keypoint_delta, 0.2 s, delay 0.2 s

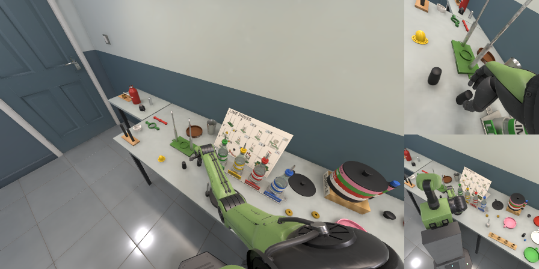R -20 717 526, 0 100 0, -28 0 96, 38, tips 15 20 124, 24 74 125, 7 72 125, -10 40 66. Base. Camera 783, 0 69 73, 100 0 0

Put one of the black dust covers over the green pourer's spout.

R500520500496500513503500488t500506500i500493500m500492500r500501500 B500500500
